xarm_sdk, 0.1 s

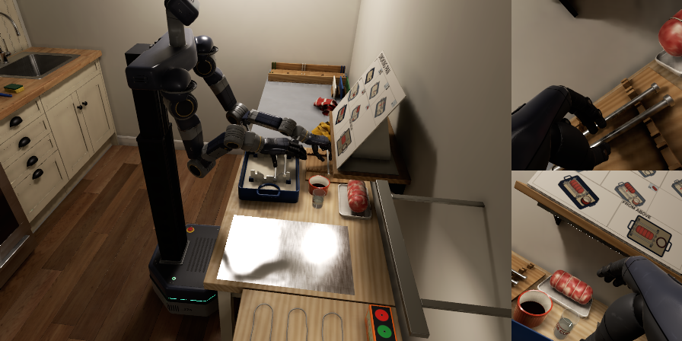R 482 -236 222, 47 21 -85, 87 3 49, 96, tips 15 -12 123, 21 106 124, 4 106 125, -13 107 122, -28 104 102. L 661 58 48, 42 -2 -91, -91 3 -42, 18, tips 15 -30 124, 23 -64 125, 6 -64 125, -10 -40 66, -21 -39 59. Base. Camera 455 -1374 961, -7 82 -57, 100 9 1
right.set_servo_cartesian([482.3, -236.2, 222.3, 150.0, -9.9, 97.7])
right.set_gripper_position(850)
right.move_thumb(14.9, -12.1, 123.1)
right.move_index(21.1, 105.7, 124.2)
right.move_middle(4.0, 106.3, 125.3)
right.move_ring(-12.5, 106.7, 121.6)
right.move_little(-28.1, 104.4, 102.2)
left.set_servo_cartesian([660.7, 57.5, 48.2, -155.2, -0.1, -92.2])
left.set_gripper_position(164)
left.move_thumb(14.9, -30.3, 123.9)
left.move_index(23.3, -63.8, 125.1)
left.move_middle(6.5, -63.7, 125.2)
left.move_ring(-9.8, -40.1, 66.2)
left.move_little(-21.1, -39.5, 59.2)
base.move(0.0, 0.0, 0.0)

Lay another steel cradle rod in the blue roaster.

right.set_servo_cartesian([482.7, -236.2, 222.2, 150.1, -9.8, 97.7])
right.move_thumb(14.9, -12.0, 123.1)
left.set_servo_cartesian([669.1, 58.5, 33.4, -155.1, -0.2, -92.1])
left.move_thumb(15.0, -30.0, 123.9)
left.move_index(23.2, -63.5, 125.1)
left.move_middle(6.5, -63.9, 125.5)
left.move_little(-20.8, -39.5, 59.3)
base.move(0.0, -0.1, 0.0)
